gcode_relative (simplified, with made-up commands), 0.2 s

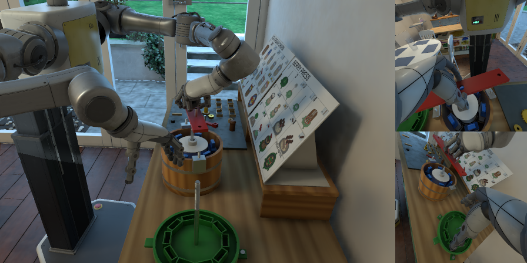R 461 -410 1055, 0 0 -100, 68 73 0, 104, tips 9 -10 133, 25 112 135, 6 113 135, -11 113 131. L 510 -115 1077, -17 40 -90, 92 38 0, 22, tips 15 -23 123, 19 -75 124, 7 -49 68, -11 -47 60. Base. Camera 637 -931 1463, -11 86 -50, 99 14 2

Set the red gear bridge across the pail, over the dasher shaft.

T1 G91 G1 X-0.1 Y0.3 Z0.1
T2 G91 G1 X1.4 Y-3.6 Z-30.0 A0.0 B0.0 C-1.4 S7.8
